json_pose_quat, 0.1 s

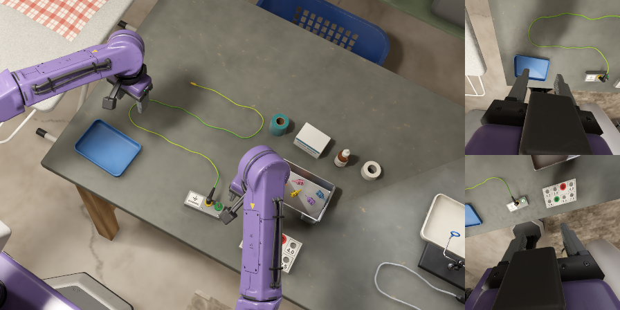R 500 -308 1076, 1 1 -100, 2 -100 -1, 72. L 581 74 1002, 0 0 -100, 0 -100 0, 53. Camera 107 -397 2257, 36 14 -92, 55 -83 9
{"right": {"position": [0.500, -0.308, 1.076], "rotation": [0.004, -1.000, -0.012, -0.004], "gripper": 0.072}, "left": {"position": [0.581, 0.074, 1.002], "rotation": [0.002, 1.000, -0.001, 0.000], "gripper": 0.053}}

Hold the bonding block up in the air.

{"right": {"position": [0.504, -0.306, 1.060], "rotation": [0.035, -0.996, -0.073, -0.029]}, "left": {"position": [0.575, 0.069, 1.005], "rotation": [0.008, 1.000, 0.004, 0.000], "gripper": 0.022}}
